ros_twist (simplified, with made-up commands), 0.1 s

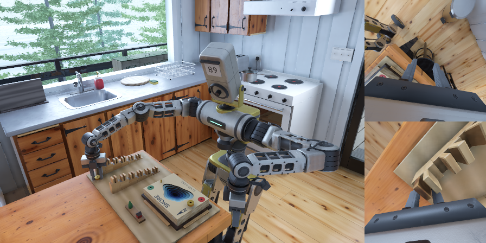R 608 -327 26, 1 0 -100, -87 50 0, 27. L 393 367 143, 0 0 -100, 80 61 0, 42. Base. Camera 927 770 802, -56 -71 -42, -77 63 -3

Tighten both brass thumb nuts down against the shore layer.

right_twist: {linear: {x: 0.000, y: 0.000, z: 0.000}, angular: {x: 0.00, y: 0.00, z: 0.00}}
right_gripper: {position: 0.000}
left_twist: {linear: {x: 0.000, y: 0.000, z: 0.000}, angular: {x: 0.00, y: 0.00, z: 0.00}}
left_gripper: {position: 0.042}
cmd_vel: {linear: {x: 0.000, y: 0.000}, angular: {z: 0.00}}
